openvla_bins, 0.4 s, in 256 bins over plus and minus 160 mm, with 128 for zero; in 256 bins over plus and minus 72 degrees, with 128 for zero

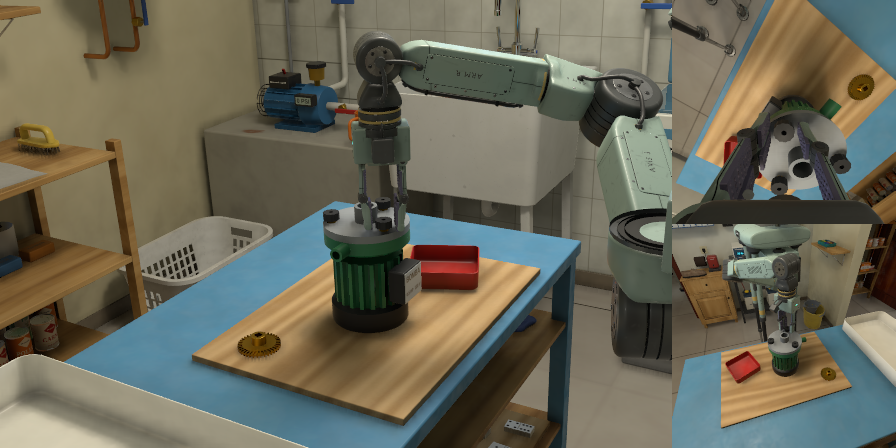R 73 -12 1297, 6 93 36, -100 6 -1, 35. Base. Camera 676, -6 -93 -37

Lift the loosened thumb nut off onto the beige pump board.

128 128 128 132 201 157 43 128 128 128
